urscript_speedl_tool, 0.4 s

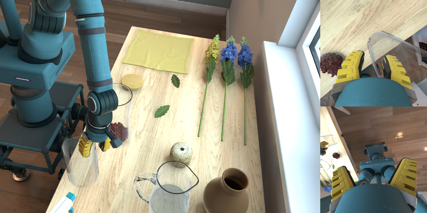R -605 352 645, 0 100 0, -99 0 16, 87. L -142 775 563, -17 98 -12, -80 -21 -57, 43. Camera 889, 6 71 70, 100 -9 0

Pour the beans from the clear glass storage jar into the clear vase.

speedl(in_tool([0.000, 0.000, 0.000, 0.00, 0.00, 0.00]), a=5) # right
rq_move(1) # right
speedl(in_tool([0.001, 0.015, -0.070, 0.00, 0.00, 0.00]), a=5) # left
rq_move(135) # left
